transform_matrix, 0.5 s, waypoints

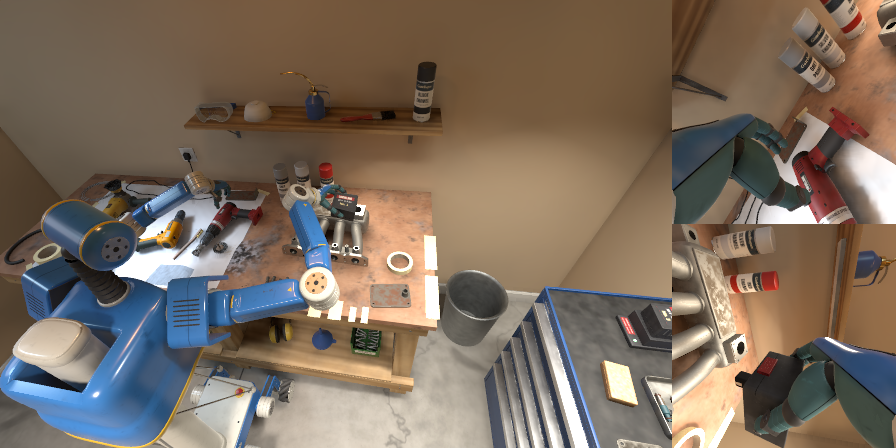R 581 -523 267, 14 -70 -71, 99 3 16, 73, tips 17 2 126, 22 90 127, 5 90 126. L 681 39 161, 9 22 -97, -99 15 -6, 66, tips 15 -6 125, 21 -87 125, 4 -87 125. Base. Camera -311 -716 1064, 69 17 -70, 18 -98 -7
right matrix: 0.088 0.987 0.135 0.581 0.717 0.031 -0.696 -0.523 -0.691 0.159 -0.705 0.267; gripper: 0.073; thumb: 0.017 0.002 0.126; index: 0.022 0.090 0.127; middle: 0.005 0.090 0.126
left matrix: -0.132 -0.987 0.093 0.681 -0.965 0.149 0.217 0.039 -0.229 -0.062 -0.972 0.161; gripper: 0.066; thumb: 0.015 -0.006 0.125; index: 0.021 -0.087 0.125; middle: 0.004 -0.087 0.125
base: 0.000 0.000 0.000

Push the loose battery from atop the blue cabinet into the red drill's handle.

right matrix: -0.196 0.827 0.527 0.637 0.711 0.490 -0.505 -0.360 -0.676 0.276 -0.683 0.294; gripper: 0.058; thumb: 0.016 0.031 0.125; index: 0.020 0.074 0.127; middle: 0.005 0.076 0.124
left matrix: -0.140 -0.985 0.103 0.731 -0.963 0.159 0.216 -0.019 -0.229 -0.069 -0.971 0.093; thumb: 0.016 -0.006 0.125; index: 0.021 -0.087 0.126
